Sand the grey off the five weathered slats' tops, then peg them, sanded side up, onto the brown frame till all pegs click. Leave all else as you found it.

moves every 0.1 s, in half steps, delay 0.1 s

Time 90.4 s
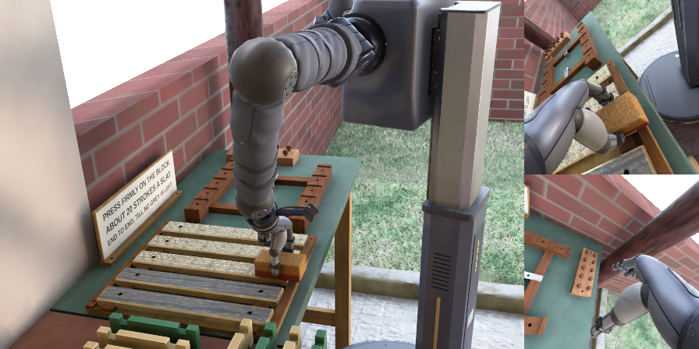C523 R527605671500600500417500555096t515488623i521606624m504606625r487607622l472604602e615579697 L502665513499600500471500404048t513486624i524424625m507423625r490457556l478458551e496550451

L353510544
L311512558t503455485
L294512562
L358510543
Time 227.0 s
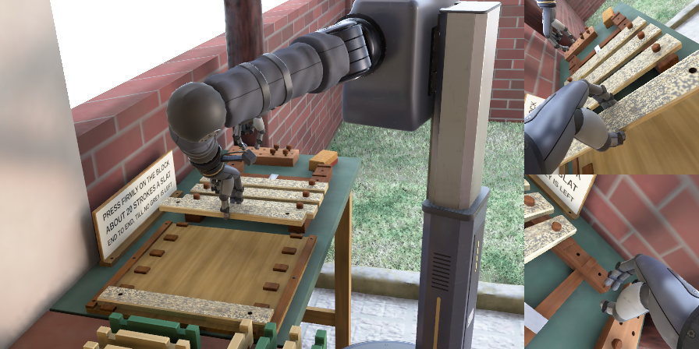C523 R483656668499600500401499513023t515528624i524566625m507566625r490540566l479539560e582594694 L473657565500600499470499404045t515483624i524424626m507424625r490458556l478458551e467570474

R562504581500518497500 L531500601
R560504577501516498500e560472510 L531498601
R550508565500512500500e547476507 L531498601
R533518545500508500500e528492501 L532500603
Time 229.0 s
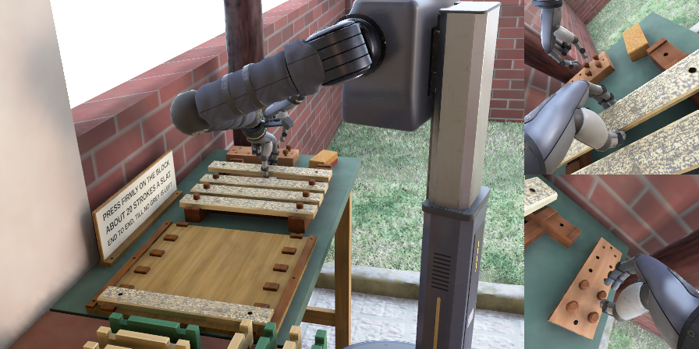C523 R502660693500600500404500529023t515528624i524566625m507566625r490540566l479539560e601587697 L495663638500600500471500404045t515483625i524424626m507424625r490457556l478458551e457591545

L504496495
L503498497
hold
L501498498
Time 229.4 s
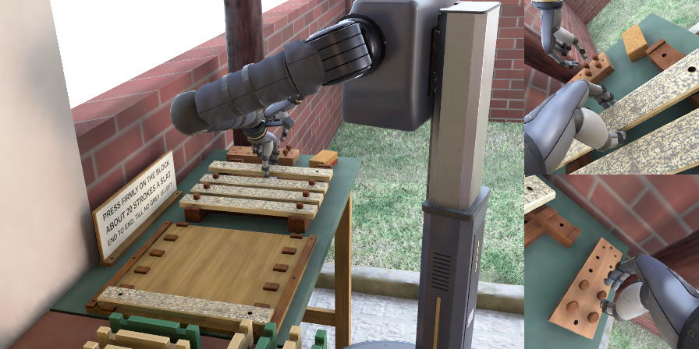C523 R502659693500600500404500529023t515528624i524566625m507566625r490540566l479539560e601587697 L495663637500600500471500404045t516483625i524424626m507424625r490457556l478458551e457591544

hold
hold
R500508500 L502506501
R500518500 L502512501
R502524501 L502512501
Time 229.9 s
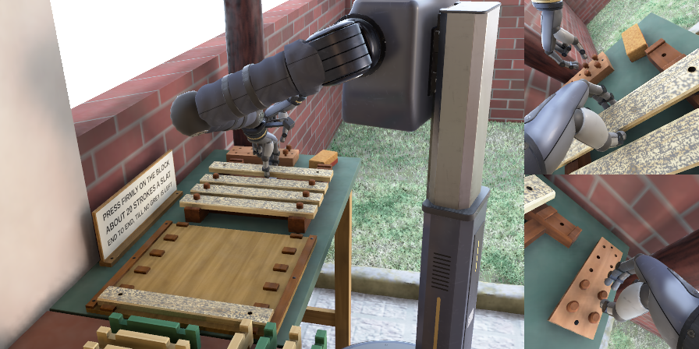C523 R502661693500600500404500529023t515528624i524566625m507566625r490540566l479539560e601587697 L496664637500600500471500404045t516483625i524424626m507424625r490457556l478458551e457591544

R500524500t500503500i500498500m500497500 L500510500
R500520497t500504500i500497500m500495500 L500508500t501476494
R501514498t500504500 L500506500t501481496i499510498m499509498
Rt500504500i500497500m500495500 L500500500t500493499i500504499m500504499
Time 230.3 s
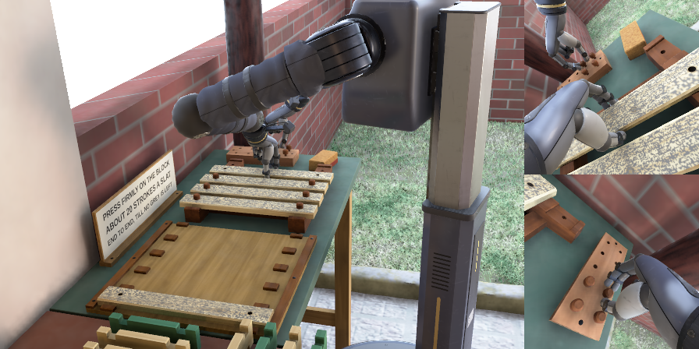C523 R502666693500600500404500529018t515530624i524564625m507562625r490540566l479539560e600590696 L496666637500600500471500404045t515483624i524424626m507424625r490457556l478458551e458593545

R500502500t500504500i500497500m500495500 L498498499t500501500i500499500m500499500
Rt500502500i500496500m499500500 Lt500502500i500498500m500498500
R500500500t500499500 L500496500t500503500i500497500m500497500
R500494500i500496501 L500490500t500503500i500496500m500496500
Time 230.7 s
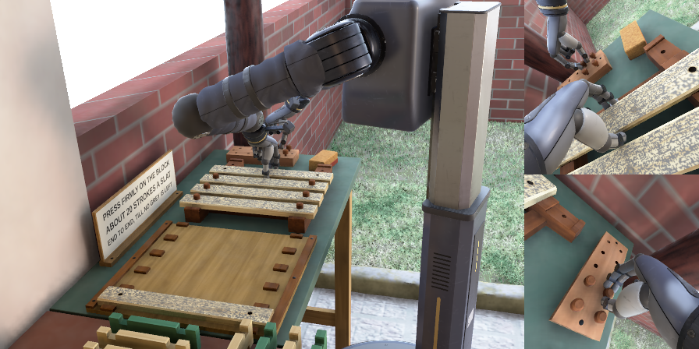C523 R502666693500600500404500529013t515532625i524560625m506560626r490540566l479539560e600590696 L496666637500600500471500404049t515486624i524422626m507422625r490457556l478458551e458593545

R500488500 L500484500t500503500i500496500r500502503l500501501
R500474500i500495500 L501474498r500502506l501502505
R501458498i500493499 L500466497t500502500i500497500m500497500r500501504l500501504
R502444494t500504499i499497499m500499499 L495462482t500503500i500497500m500497500r500500503l500501503
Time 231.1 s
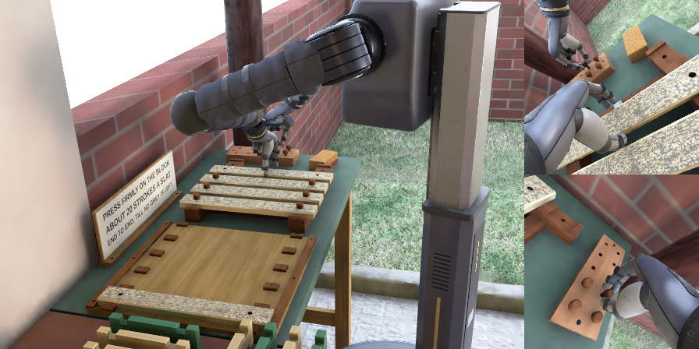C523 R502662693500600500404500529013t515531625i524556626m506561625r490540566l479539560e601589696 L496661637500600500471500404056t515489624i524418626m507418625r490459560l478460554e457591544

R505436486t501510497i499496498m500496498r500500499l500500498 L490462462r500500502l501502503
R513448464500492500500t501512497i499497498m500495498r500500497l501500497 L480474435l501502503
R524470439500484500500t501512497i499495498m500494498 L471490411r500500502e481476412
R530486426500476500500t501513496i498494498m500493497r500500497l501501497 L471498400r500500502e488476402
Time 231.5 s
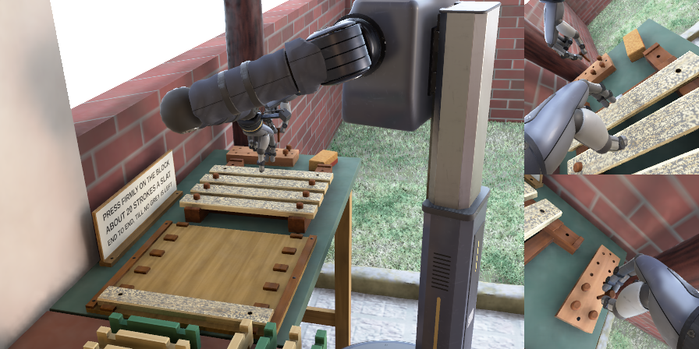C523 R504650687500600500403500525008t516534624i524553625m506561625r490540564l479539558e604584698 L492655626500600500471500404061t515491624i524415626m507416625r490459563l479462557e454587535

R532494424500472500500t500513496i498494498m500491497r500500497 L471500400r500500502l500499501e496478398
R532498424498470499500t501514495i498493497m500490496l500500498 L471502400r500500502e503476396
R533500426498468499500t501515495r500500497l500500498 L471502400l500499501e509470399
R532500424500466500500t501516494i499493497m500489495l500500498 L471502400r500501501l500500501
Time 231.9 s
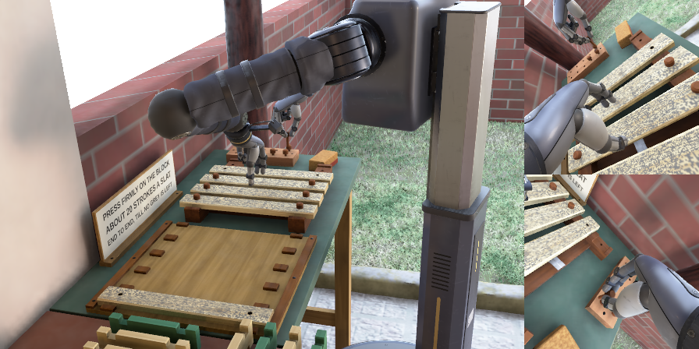C523 R511649670500600500400500504007t515535624i523552624m506560625r491540561l479540555e608582697 L486655604500600500471500404061t515491624i524415626m507416625r490459565l479461558e453582513

R532498424500464500500r500501497l500501498 L469500401
R532498424498464499500t501517494l500501498 L469500401
R532498424498464499500m499488495e496496502 L471502400
R530498426500466500500t501518494r499501499e493500502 L469502399
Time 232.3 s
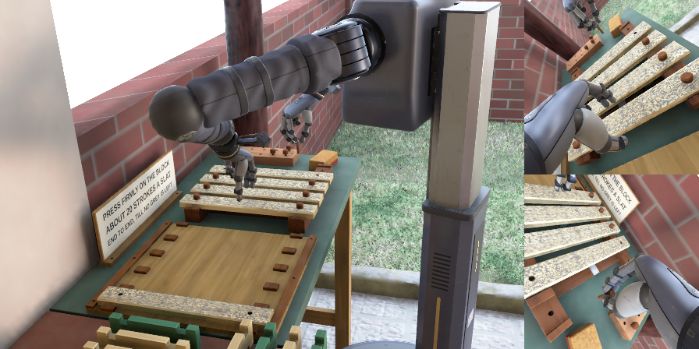C523 R518649653500600500403500477006t515535624i524552624m507560625r491541558l479541552e610582697 L479655582500600500471500404061t515491624i524415626m507416625r490460566l478461559e458574490

R530498426500468500500r499501499l500501499e493506502 L468500400
R532498424498468499500m499487494e487512499 L469500401
R529498427498470499500t501518493r500501499e484514500 L469502401
R526502437500476500500t501519493r500502499e482514500 L469502401
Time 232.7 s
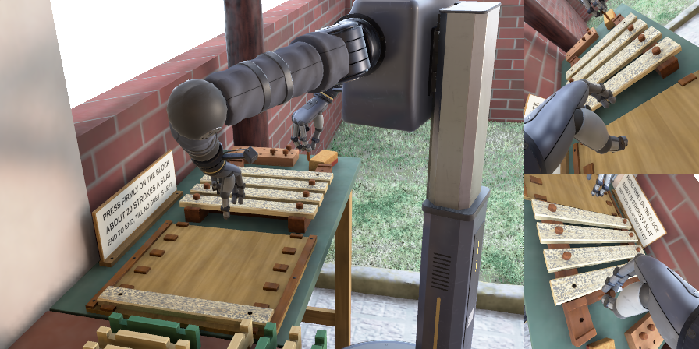C523 R525648637500600500412500453006t516535624i523551624m506560625r490542557l478542551e608583697 L472655559500600500471500404061t515491624i524415626m507416625r490460566l478461559e470568471

R522506450500482500500e486516498 L471502400
R514510469498490499500t501519493i498493498m500486493 L469500399
R506516487 L469500401
R501512496500500500500 L469502401
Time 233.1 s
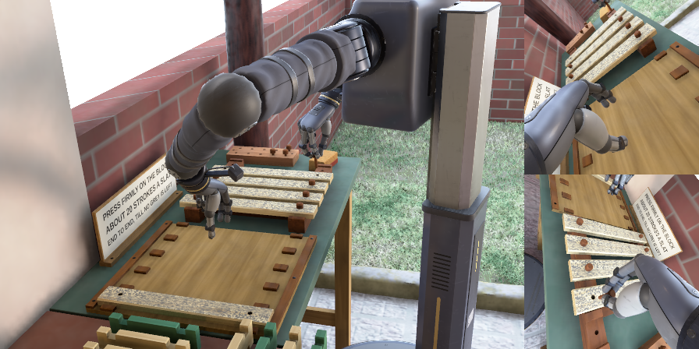C523 R529650627500600500418500443005t516536624i523550624m505561625r490543556l478542551e605587697 L465655537500600500471500404061t515491624i524415626m507416625r490460566l478461559e484563458

L469502401
L469502401
L471502400
L469500399e529498485
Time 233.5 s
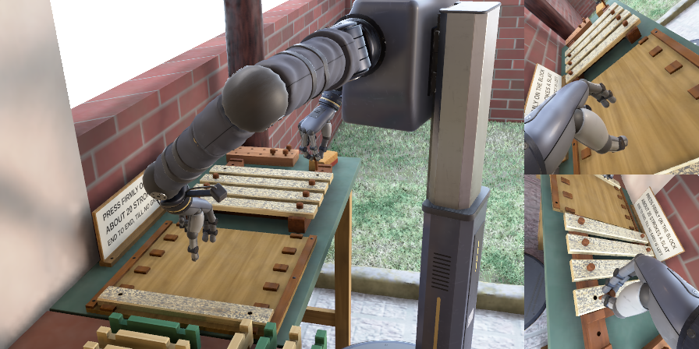C523 R529651627500600500418500443005t516536624i523550624m505560625r490543556l478542551e605588696 L458655515500600500471500404061t515491624i524415626m507416625r490460566l478461559e493559452

Rt500519493i499495498m500485493 L469502401e521502489
L473512410e505506494
L475526422
R500502500 L484538451
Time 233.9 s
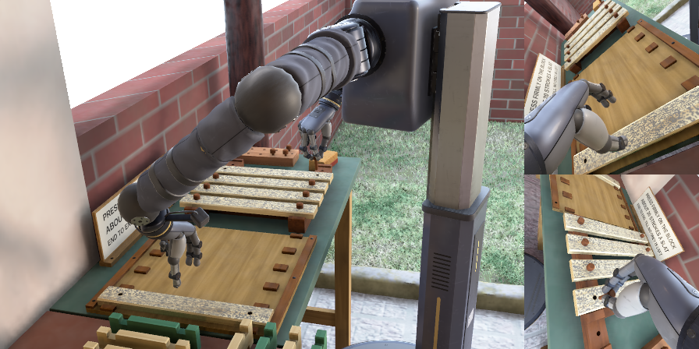C523 R529651627500600500417500444004t515536624i523550624m505560625r490543556l478542551e605588696 L452657493500600500471500404061t515491624i524415626m507416625r490460566l478461559e498559450

L493544481
L498530496
hold
Ri499497498m500485492
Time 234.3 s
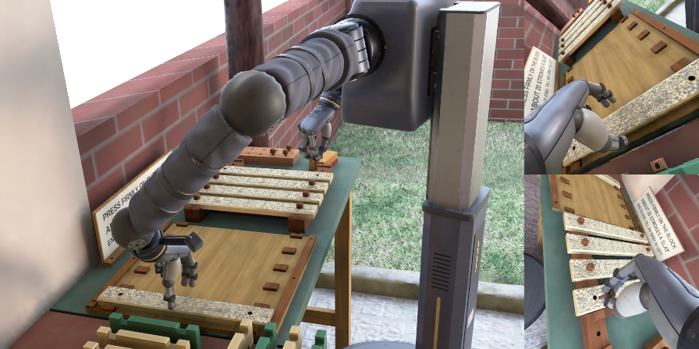C523 R529651627500600500417500444004t515536624i523550624m505560625r490543556l478542551e605588696 L450665489500600500471500404061t515491624i524415626m507416625r490460566l478461559e493561452

hold
hold
hold
hold
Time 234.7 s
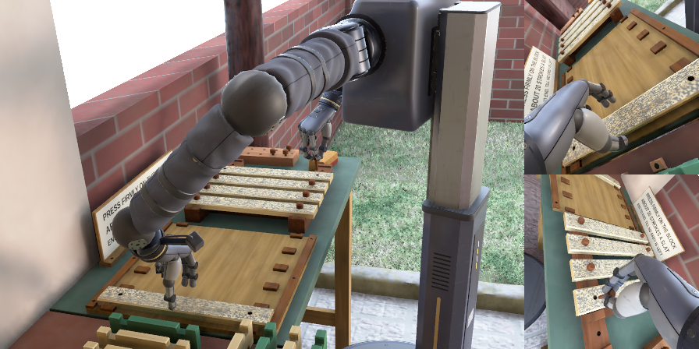C523 R529651627500600500417500444005t515536624i523550624m506561625r490543556l478542551e605588696 L450664489500600500471500404061t515491624i524415626m507416625r490460566l478461559e493561452

L500500503
hold
hold
hold
R501508496
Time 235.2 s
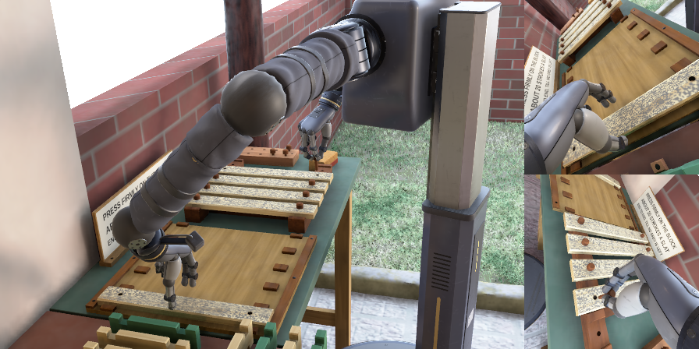C523 R529651627500600500417500444005t515536624i523550624m506561625r490543556l478542551e605588696 L450664489500600500471500404061t515491624i524415626m507416625r490460566l478461559e493561452

R501516493
R501516496t499519493i499498500m499484492
R501512498
R500512500
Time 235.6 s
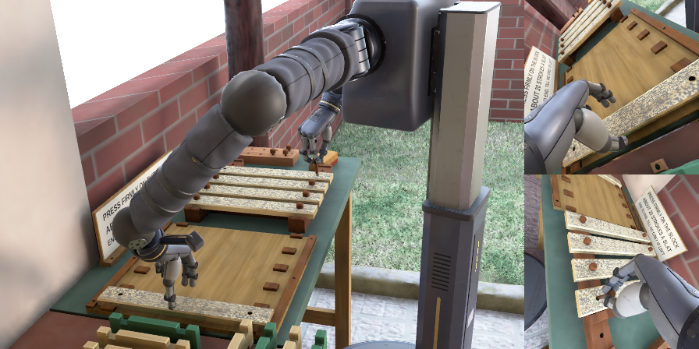C523 R529654626500600500417500444005t515536624i523550624m506561625r490543556l478542551e604590696 L450664489500600500471500404061t515491624i524415626m507416625r490460566l478461559e493561452

R500514500i499496498
R500514500t498512496i500499499m501487493
R500516500
R502520501i500501500
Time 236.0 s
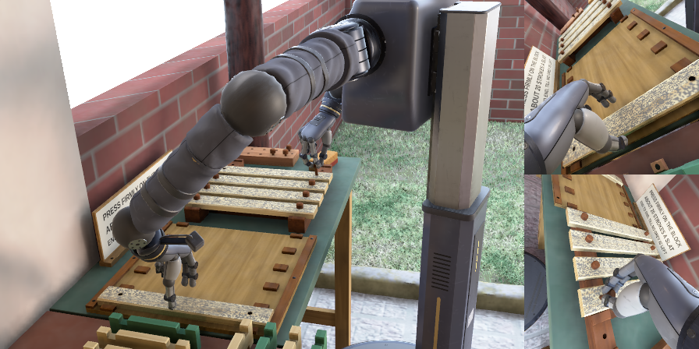C523 R529657626500600500417500444005t515536624i523550624m505561625r490543556l478542551e604591695 L450664489500600500471500404061t515491624i524415626m507416625r490460566l478461559e493561452

R502520501
R502514501t498515495i500499500m500485493
Rt498516494i499498500
R499506502500500500500t498518493i499497499m499484492
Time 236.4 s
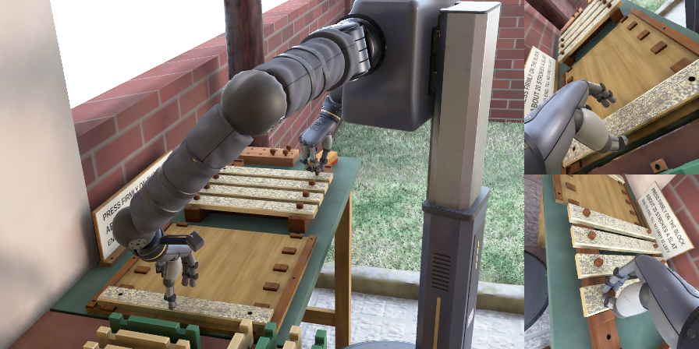C523 R530660626500600500418500443005t515535624i524551624m506561625r490543556l478542551e604592695 L450664489500600500471500404061t515491624i524415626m507416625r490460566l478461559e493561452

Rt499519493m499483492
R502504501t499515495i500499499m499487494
R502502501t500505499i500500501m501495498
R500502500t500499500i500501500m500501500
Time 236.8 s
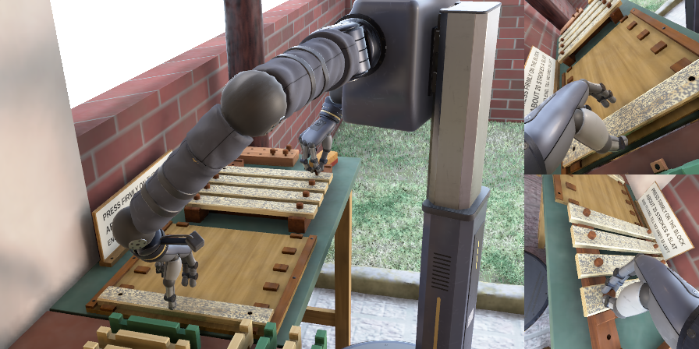C523 R529660626500600500418500443005t514536624i523550624m507561625r490543556l478542551e604592695 L450664489500600500471500404061t515491624i524415626m507416625r490460566l478461559e493561452

Rt500498500i500503500m501502500
R500500500t500497500i500504500m500503500
R500490500t500496500i500506501m500504500
R500480500t501493500i501514501m500505500r500498504l501498502
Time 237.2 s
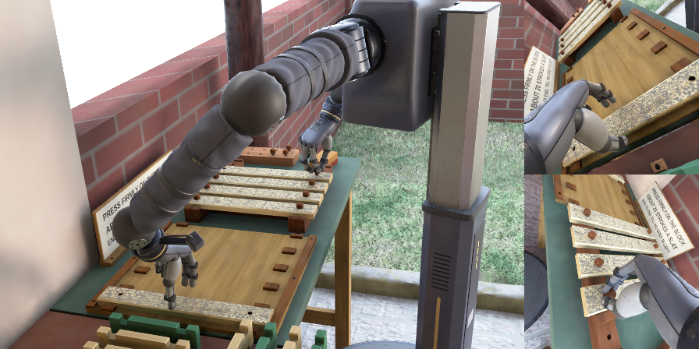C523 R529660626500600500418500443010t514533624i523552624m507564626r490543556l478542551e604592695 L450664489500600500471500404061t515491624i524415626m507416625r490460566l478461559e493561452

R502474501t501496500i500512500m500502499r500499503l501497503
R497470500i500508500m500499499r500498507l501498506
R484480491m500498500r500500504l500499505
R473494485r500500504
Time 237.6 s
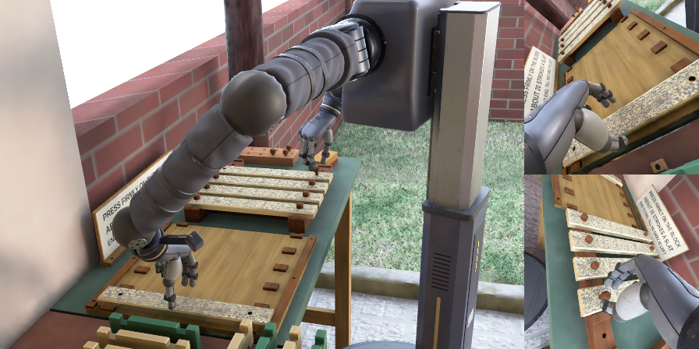C523 R529655626500600500418500443023t515528624i524565625m507567625r490542560l479539554e604590696 L450664489500600500471500404061t515491624i524415626m507416625r490460566l478461559e493561452

R479502490r500500502l500500502
R493508496r500500502l500500502
R501516498
R503526500r500499501
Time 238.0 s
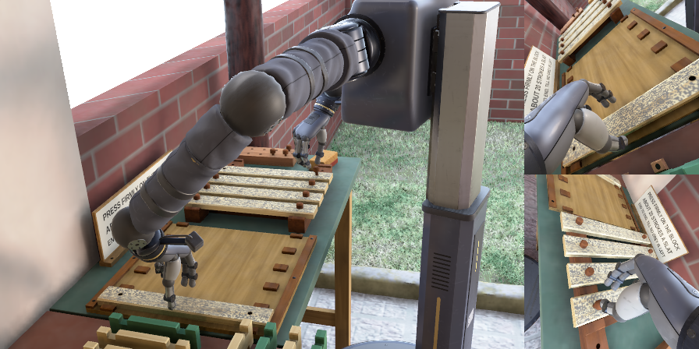C523 R525655624500600500418500443023t515528624i524565625m507566625r490541564l479539558e600593695 L450665489500600500471500404061t515491624i524415626m507416625r490460566l478461559e493561452

R502530501r500499501
R500536503
R500534503t499501500
R502534504r500500501
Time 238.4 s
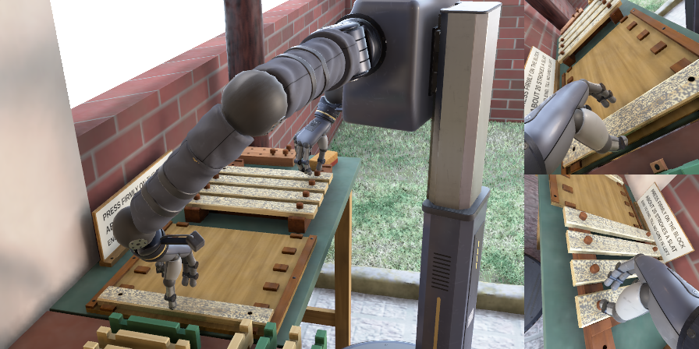C523 R526659623500600500418500443023t516527624i524565625m507566625r490540565l478539559e600595694 L450664489500600500471500404061t515491624i524415626m507416625r490460566l478461559e493561452

R502534507
R501534508t499499502
hold
Rt499497503
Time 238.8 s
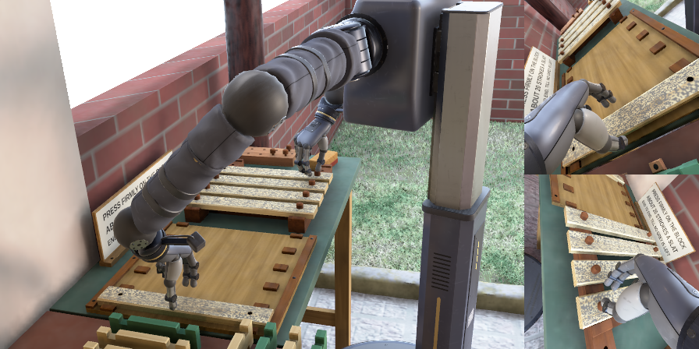C523 R526660623500600501418501443021t515530623i524565625m507566625r490540566l478539559e600595694 L451664489500600500471500404061t515491624i524415626m507416625r490460566l478461559e492561453

R499530507
R499510507t498496502
R498488511499502502500e508484507
R490476526497512503500t498494502e512478508
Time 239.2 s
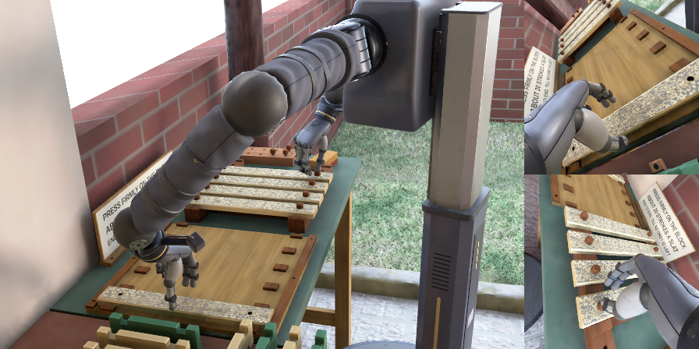C523 R526659623501600501418501443019t516531624i524565625m507566625r490540566l478539559e599595694 L450665489500600500471500404061t515491624i524415626m507416625r490460566l478461559e493561452

R483476541497522503500t500498500
R474488557499528502500t501501499
R466496572500532500500
R463500579500534500500
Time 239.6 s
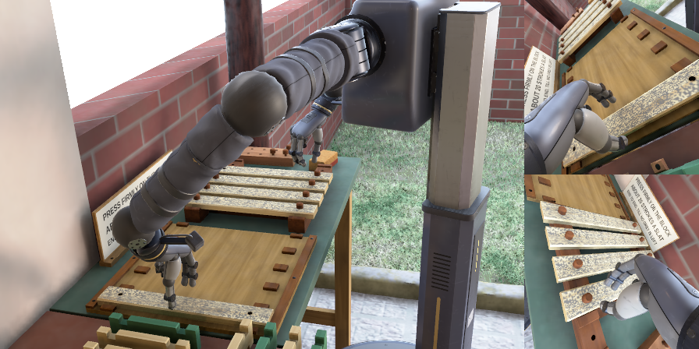C523 R522655632500600500410500456024t514526625i524565625m507566625r490540566l478539559e602591696 L450664489500600500471500404061t515491624i524415626m507416625r490460566l478461559e493561452

R461502581502534501500
R463502579502536501500
R464502578500536500500
R464502578500536500500
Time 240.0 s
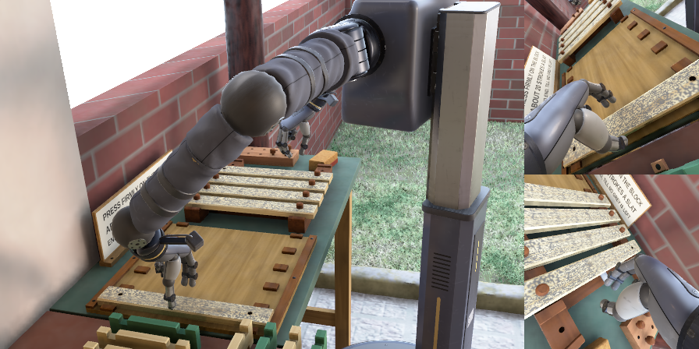C523 R514655650500600500402500482023t515527625i524565625m507566625r490540566l478539559e604589696 L450664489500600500471500404061t515491624i524415626m507416625r490460566l478461559e493561452

R464502578500536500500
R464502578500534500500e486500501
R464502578502532501500e482498503
R467502574502530501500
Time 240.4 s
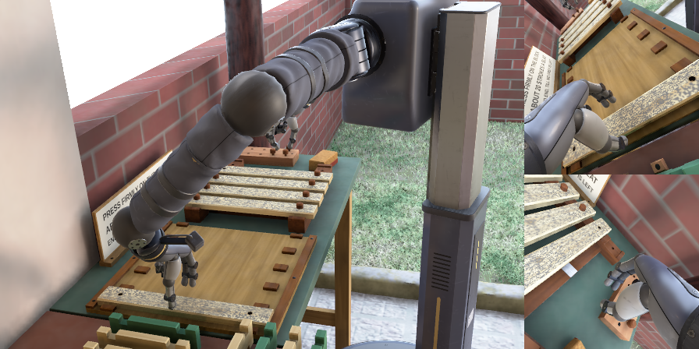C523 R506656667500600499400500509023t515527625i524565625m507566625r490540566l478539559e603590696 L450664489500600500471500404061t515491624i524415626m507416625r490460566l478461559e493561452

R470504564500528500500
R479512545500518500500
R488520526503508500500
R495516512
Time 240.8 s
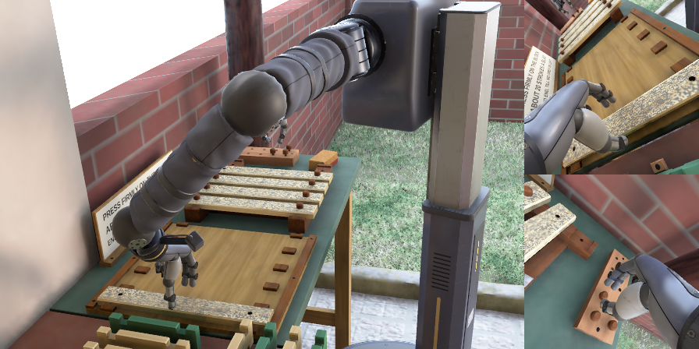C523 R499657681500600499404500528023t515527625i524565625m507566625r490540566l478539559e599591696 L450664489500600500471500404061t515491624i524415626m507416625r490460566l478461559e493561452

hold
hold
hold
R501510498
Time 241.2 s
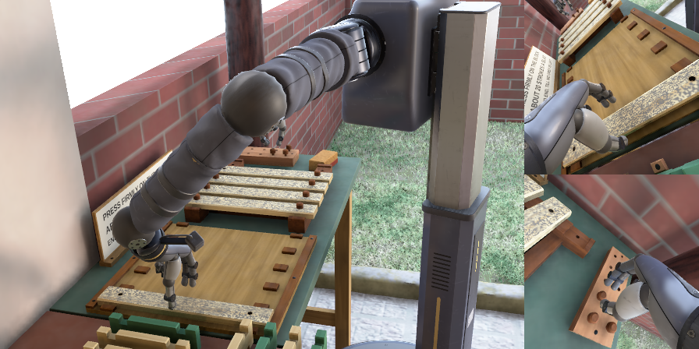C523 R499659683500600500404500529023t515527625i524565625m507566625r490540566l478539559e598592696 L450664489500600500471500404061t515491624i524415626m507416625r490460566l478461559e493561452

R503520500
R503526500
R500524500t500505500i500497500m500496500
R500520500t500506500i500496500m500495500
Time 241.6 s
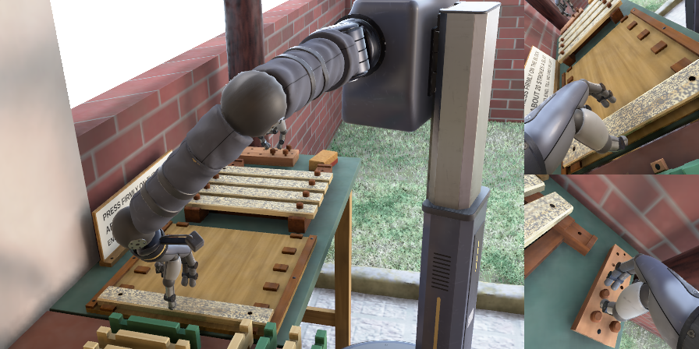C523 R499663683500600500404500529023t515527625i524565625m507566625r490540566l478539559e598593695 L450664489500600500471500404061t515491624i524415626m507416625r490460566l478461559e493561452

R500514500m500495500
Rt500505500i500496500m500495500
Rt500503500i500496501m500494500
R500500500t500500499m499500500
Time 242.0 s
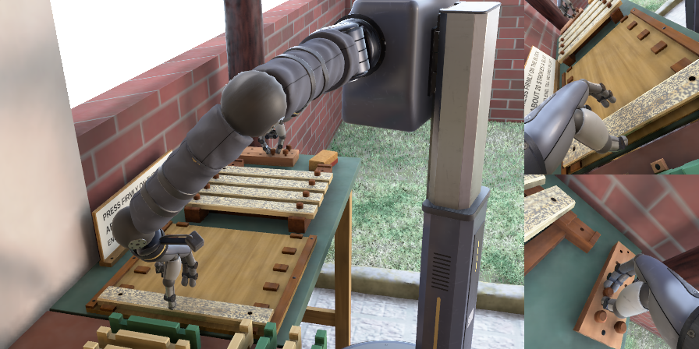C523 R499666683500600500404500529013t515533625i524561625m507561626r490540566l478539559e597595694 L450664489500600500471500404061t515491624i524415626m507416625r490460566l478461559e493561452

Rt501507498i500499499m499497498
R500496500t502516495i499496497m499494496r500500497l501500498
R500486500t502522492i498492496m500490495
R500464500t501516495i498493498m500492497r500500497l501501497
